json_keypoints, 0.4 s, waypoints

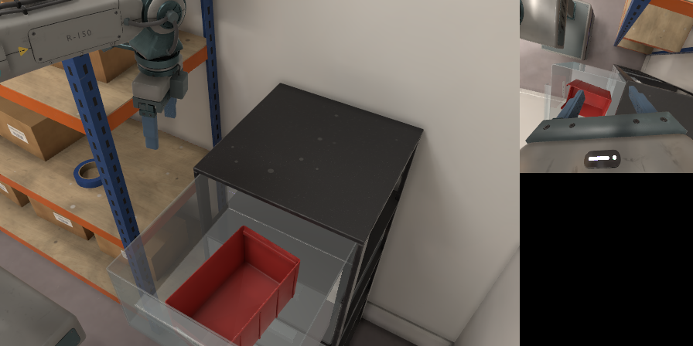R 211 484 379, -9 -4 -99, -33 94 -1, 82. Camera 682 24 876, -36 62 -69, 86 51 1
{"arm": {"points": [222.4, 489.5, 498.3, 228.6, 436.0, 379.5, 194.3, 532.4, 378.4]}}

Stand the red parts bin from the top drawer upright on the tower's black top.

{"arm": {"points": [275.8, 491.8, 425.7, 288.0, 440.5, 310.0, 228.6, 500.3, 307.9]}}
